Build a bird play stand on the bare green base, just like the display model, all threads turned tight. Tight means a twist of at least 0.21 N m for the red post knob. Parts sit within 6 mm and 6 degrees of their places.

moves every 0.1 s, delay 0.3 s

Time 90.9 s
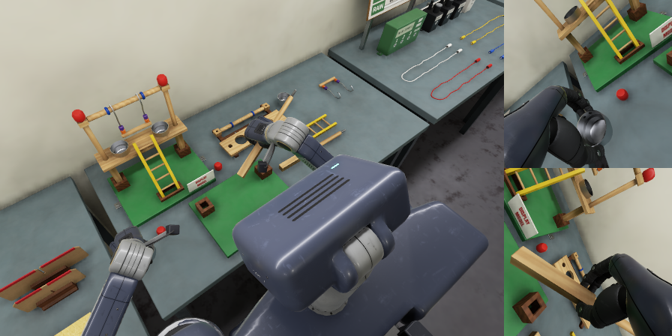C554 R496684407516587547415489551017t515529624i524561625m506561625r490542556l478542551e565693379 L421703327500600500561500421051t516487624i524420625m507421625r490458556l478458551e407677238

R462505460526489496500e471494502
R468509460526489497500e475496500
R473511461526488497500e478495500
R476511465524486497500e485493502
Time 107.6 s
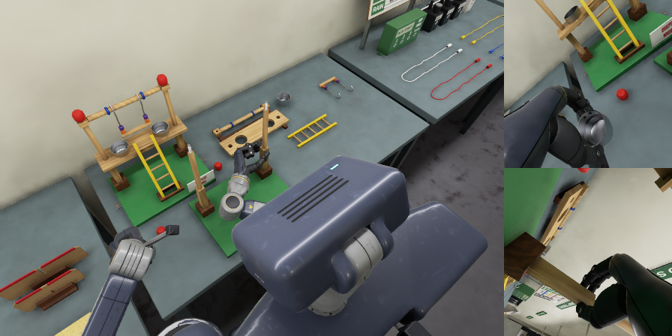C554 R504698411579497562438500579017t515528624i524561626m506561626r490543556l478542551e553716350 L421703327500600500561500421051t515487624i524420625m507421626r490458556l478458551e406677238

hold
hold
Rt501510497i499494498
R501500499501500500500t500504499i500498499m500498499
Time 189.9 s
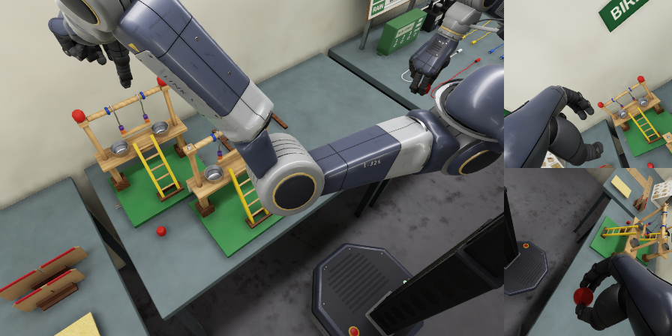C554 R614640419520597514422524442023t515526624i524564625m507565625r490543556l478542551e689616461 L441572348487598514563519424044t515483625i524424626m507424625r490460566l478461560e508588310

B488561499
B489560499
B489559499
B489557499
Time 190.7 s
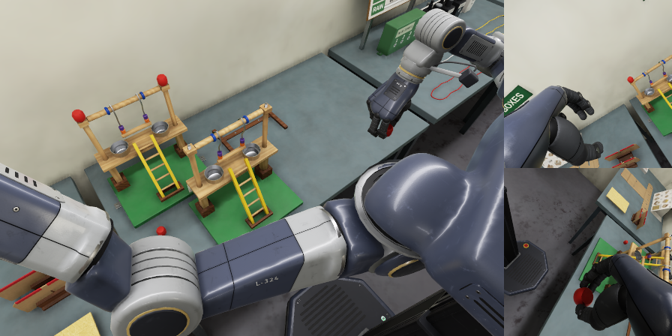C554 R578640380520597514422524442023t515526624i524564625m507565625r490543556l478542551e652616421 L404572309487598515562519424044t515483625i524424626m507424625r490460566l478461560e471588271

B493538499
B494533500
B495528500
B496523500
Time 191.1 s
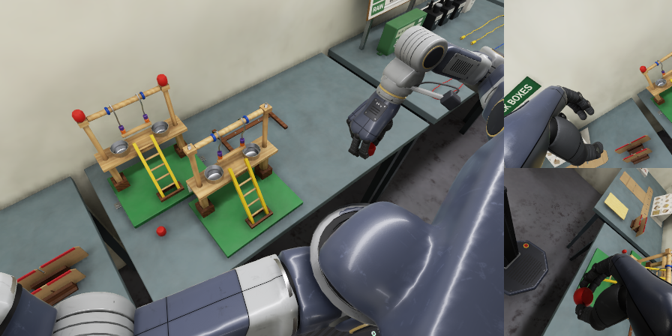C554 R564640365520597514422524442023t515526624i524564625m507565625r490543556l478542551e638616405 L391572294487598515562519424044t515483625i524424626m507424625r490460566l478461560e457588256

B496517500
B497512500
B499506500
hold
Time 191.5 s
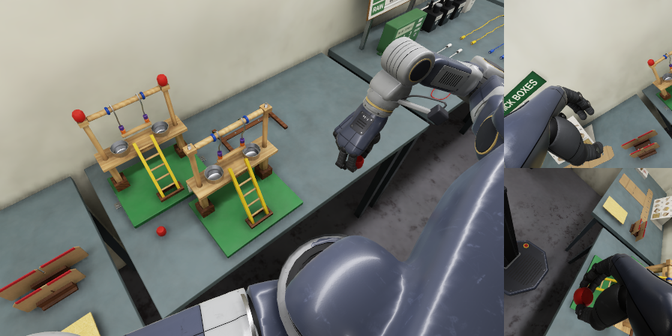C554 R555640356520597514422525442023t515526624i524564625m507565625r490543556l478542551e628616395 L382572285487598515562519424044t515483625i524424626m507424625r490460566l478461560e447588245

hold
hold
hold
hold
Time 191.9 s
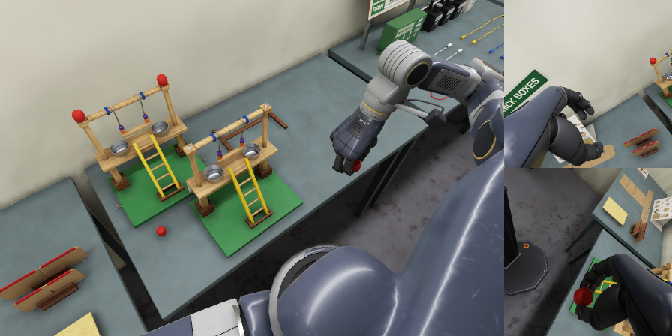C554 R554640355520597514422524442023t515526624i524564625m507565625r490543556l478542551e627616393 L381571284487598515562519424044t515483625i524424626m507424625r490460566l478461560e446588244

hold
hold
hold
hold
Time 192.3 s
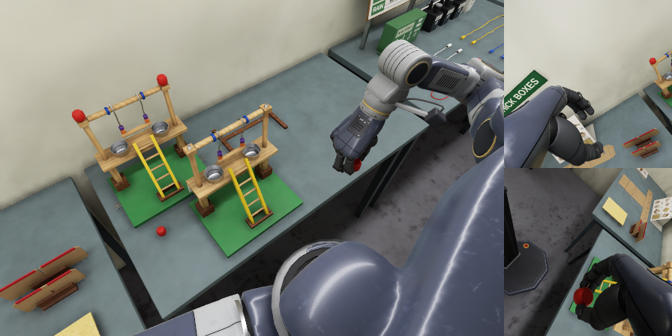C554 R554640355520597514422524442023t515526624i524564625m507565625r490543556l478542551e627615394 L381572284487598515562519424044t515483625i524424626m507424625r490460566l478461560e446588244

R496499507 L504507505499499499500
R488497515 L505518511498498498500
R477494527 L505532519497496496500
R468493537 L506542525497495495500
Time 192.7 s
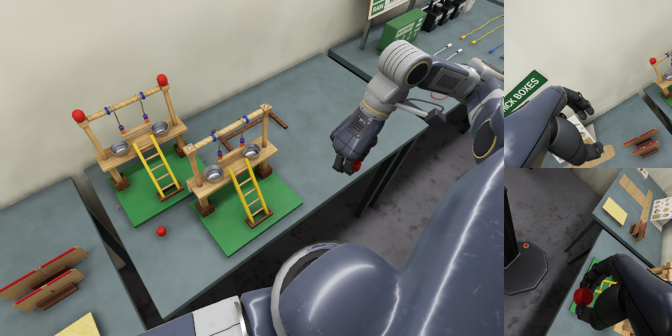C554 R554640355520597514422524442023t515526624i524564625m507565625r490543556l478542551e627615394 L381572284487598514562519424044t515483625i524424626m507424625r490460566l478461560e446588244

R463493543500500501500e476487510 L508549529496495494500
R462493545 L509551530496495493500
R463493546 L510551530496494493500
R463493546 L512551529496494494500e506531511
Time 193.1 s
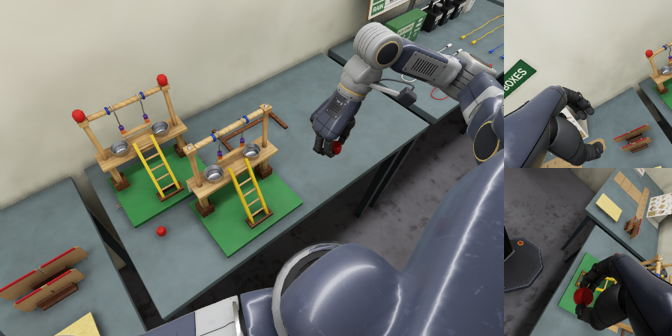C554 R542638368520597514422524442023t515526624i524564625m507565625r490543556l478542551e620613397 L383587293493599509568512428044t515483625i524424626m507424625r490460566l478461560e445598247

R462492545 L513552528496495495500e507529510
R462491545501499501500 L513552528497495495500e508529512
R463491545 L514551528497495495500e509528513
R465492543501499500500 L515551528497496496500
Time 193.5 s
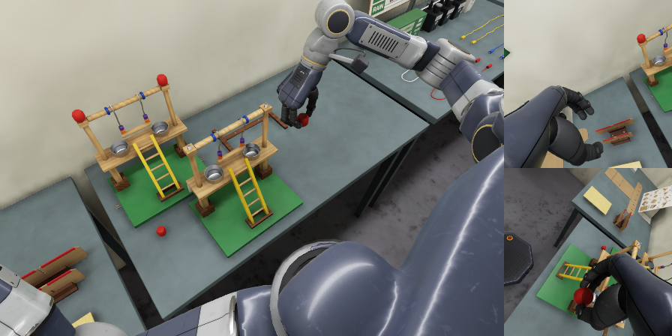C554 R525635389520597513422524442023t515526624i524564625m507565625r490543556l478542551e607607400 L388611306502600503575500433044t515483625i524424626m507424625r490460566l478461560e447612252

R473500533 L516551527498496497500
R482510522501499501500e477495495 L518552527499496497500
R493518511e491503497 L520551526498496497500
R500519503e497507499 L521550526498495497500
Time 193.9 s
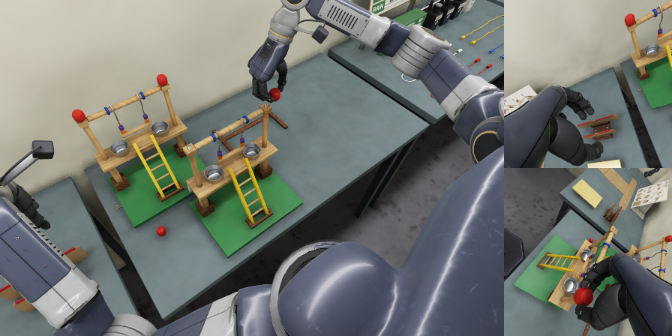C554 R508632408520597514423524441023t515526624i524564625m507565625r490543556l478542551e589599400 L393634319509600499579492439044t515483625i524424626m507424625r490460566l478461560e451625257

R503513499 L521550525498495497500
L521551526498495498500
L521551526498495498500
Rt503512497i499495499m499493497 L521551525497495498500e513512514
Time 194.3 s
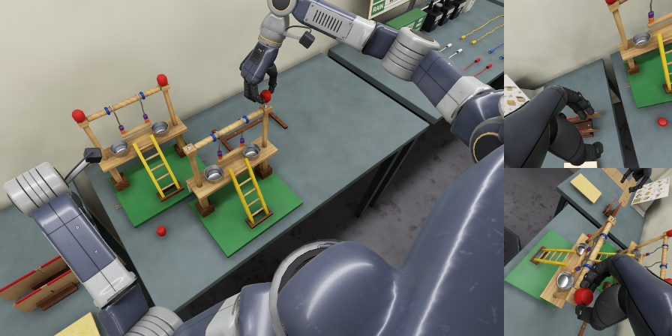C554 R505639412519597514423524441023t515526624i524564625m507565625r490543556l478542551e584600399 L401657330514599497582486445044t515483625i524424626m507424625r490460566l478461560e458637262

L522551525497494498500e511509514
L523551525497494499500
L523551524497495499500
L522550523498495499500
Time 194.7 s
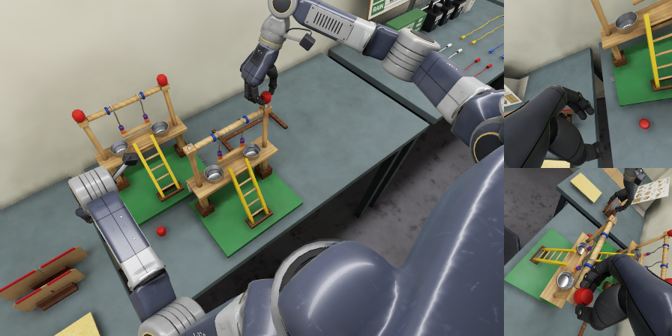C554 R505639412519597515423524441023t516526624i524564625m506564625r490543556l478542551e584600399 L410680342518598494586481452044t515483625i524423626m507424625r490460566l478461560e465644268

Rt500511497i499494498 L519548519498495499500
L514544514499496499500
L508535507
L503525501
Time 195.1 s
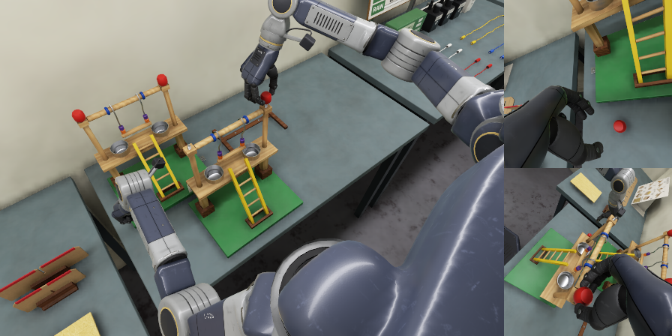C554 R505639412519597515423524441023t517526624i524565626m506564625r490543556l478542551e584600399 L419703352521597491589477460044t515483625i524423626m507424625r490460566l478461560e470648275

L501513499
Rt499512498
hold
hold
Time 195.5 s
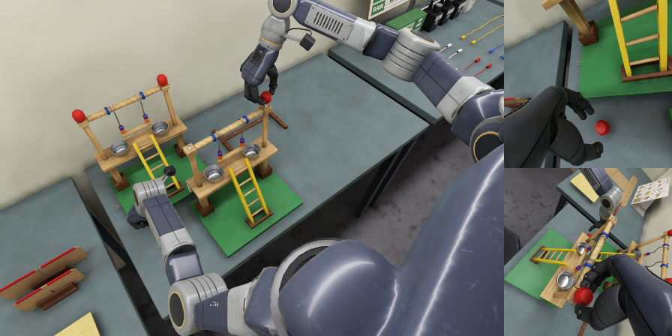C554 R505639412519597515423524441023t516526624i524564625m506564625r490543556l478542551e584600399 L422717355522597491590476463044t515483625i524423626m507424625r490460566l478461560e473649281

hold
hold
R502499500
L500499499
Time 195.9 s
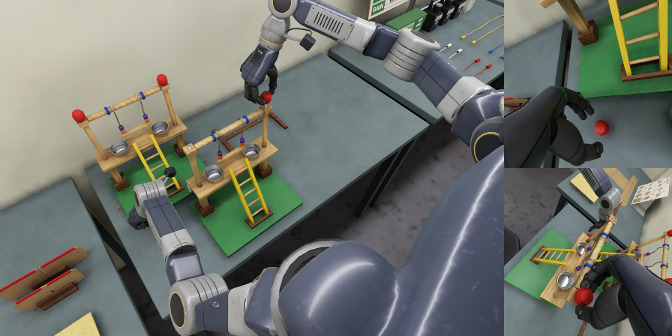C554 R505639412519597515423524441023t515526624i524564625m506564625r490543556l478542551e584600399 L422717355522597491590476463044t515483625i524423626m507424625r490460566l478461560e473649281

hold
hold
hold
R502500499 L501507499
L502515499
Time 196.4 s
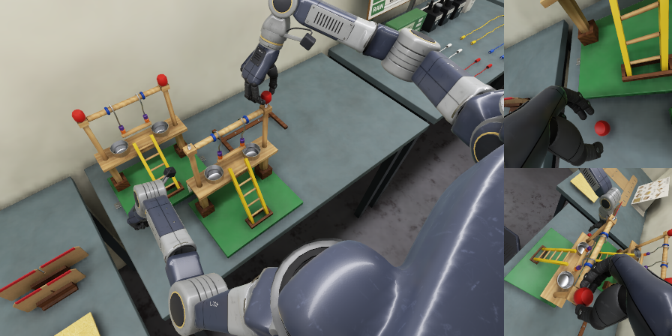C554 R505639412519597515423524441023t515526625i524564625m506564625r490543556l478542551e584600399 L422717355522597491590476463044t515483625i524423626m507424625r490460566l478461560e473649281

L502520498
R501499499 L501521498t500495500i500506500m500504500
L501519498t500494500i500507500m500505500
L500513499i500507500m500505500
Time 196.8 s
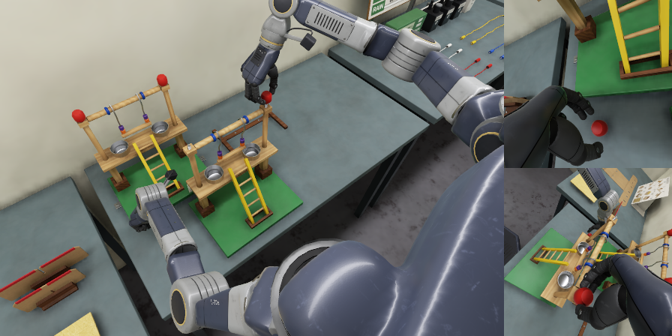C554 R505639412519597515423524441023t515526625i524564625m506564625r490543556l478542551e585600399 L422723355522597491590476463044t515483625i524423626m507424625r490460566l478461560e473649283

L501506499t500495500i500507500m500505500
L501501499t500495500i500507500m500505500
Lt500495500i500507500m500505500
Lt500499500i499503499m500505500
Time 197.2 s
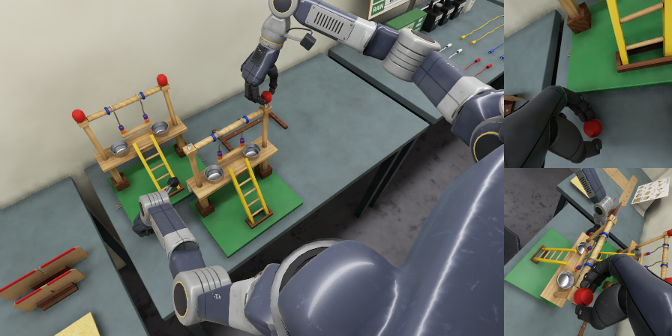C554 R505639412519597515423524441023t515526625i524564625m506564625r490543556l478542551e584600399 L422729355522597491590476463033t515478625i524431626m507429625r490460566l478461560e474649285

Lm500505500
Lt500494499i499504499m500501499
Lt501488497i500506499m500502498r500500498l501500498
Lt501485496i499508498m499503498r500500497
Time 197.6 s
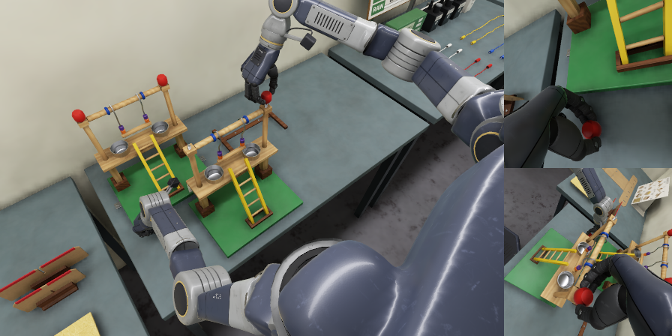C554 R505639412519597515423524441023t515526625i524564625m506564625r490543556l478542551e584600399 L422730355522597491590476463025t515476625i524436626m507434626r490460566l478461560e474649285

L501497499m499505498l501500497
L501488499t501488497r500500497e495497497
L502475499i499509497m500506498r500500497l501500497
L503460500502501501500
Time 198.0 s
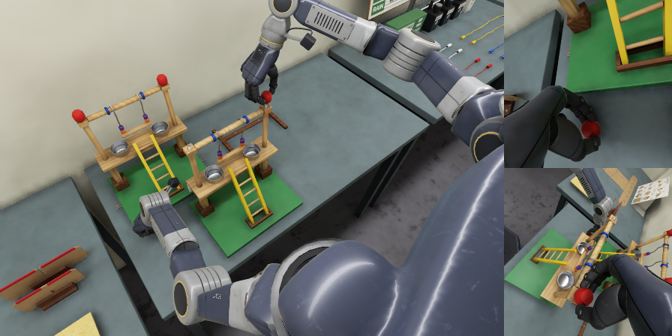C554 R505639412519597515423524441023t515526625i524564625m506564625r490543556l478542551e584600399 L422730355522597491590476463022t515473624i524437626m506434625r490460564l479461558e474649285

L505450501506503500500t502487497r500500497l500500498
L508444503513507500500l500500498
L510443504518511501500r500500497l500500498
L513443506519514500500l500499498e506507478
